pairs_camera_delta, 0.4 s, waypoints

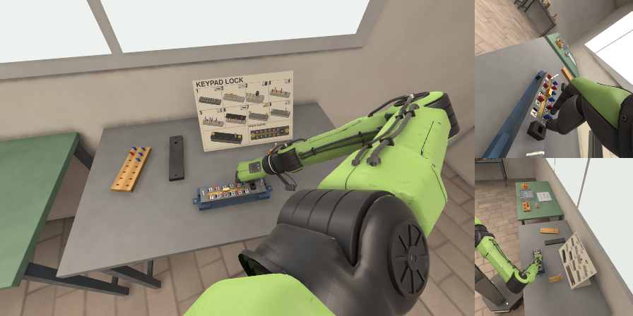R 22 85 736, -18 36 92, -98 2 -20, 5, tips 15 32 125, 16 60 126, 7 44 65, -10 42 58. Base. Head -46 52. Camera 694, 0 -62 -78

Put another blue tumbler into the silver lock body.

position x=+0 y=-49 z=-63 grip=-3 thumb thumb_x=+0 thumb_y=+1 thumb_z=+0 index index_x=+0 index_y=+0 index_z=+0 middle middle_x=-1 middle_y=-2 middle_z=+7 ring ring_x=+0 ring_y=-2 ring_z=+7 | base forward=+0 left=+0 turn_left=+0.0
